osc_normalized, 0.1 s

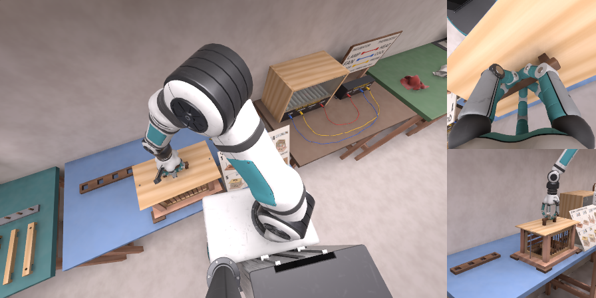R 366 341 254, 3 1 -100, 98 21 3, 17, tips 0 -11 141, 11 -10 142, 8 17 144, -8 17 144, -11 -10 142. Base. Camera 6 174 1004, 49 -10 -87, -19 -98 0

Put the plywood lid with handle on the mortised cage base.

[0.004, 0.001, -0.019, 0.000, 0.000, 0.000, 0.97, 0.000, 0.000, 0.000, 0.000, 0.000, 0.000, 0.000, 0.000, 0.000, 0.000, 0.000, 0.000, 0.000, 0.000, 0.000, 0.000, 0.000, 0.000]
